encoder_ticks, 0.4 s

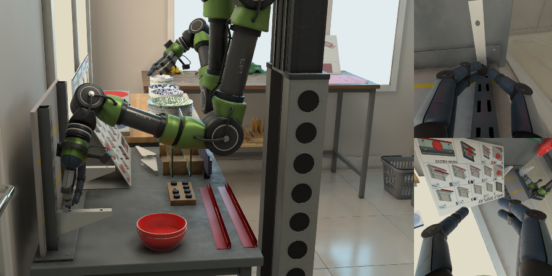R joints 87 -6 139 55 -107 -146, 274 -432 286, 64 55 -53, -46 83 31, 52, tips 0 -35 145, 12 34 147, -12 34 147. L joints 3 4 107 -38 -92 -109, 525 307 97, 14 0 -99, 19 98 3, 11, tips 0 16 145, 12 -11 146, -12 -12 146. Torso joints 656. Base. Camera 395 1522 591, -15 -95 -28, -99 15 2
3033,1983,3625,2673,827,383,52,0,-35,145,12,34,147,-12,34,147,2078,2098,3264,1614,1006,810,11,0,16,145,12,-11,146,-12,-12,146,656,0,0,2048

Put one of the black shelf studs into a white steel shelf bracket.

3033,1983,3625,2673,827,383,52,0,-35,145,12,34,147,-12,34,147,2079,2092,3244,1617,1027,825,0,0,11,144,12,-8,145,-12,-7,145,656,0,0,2048
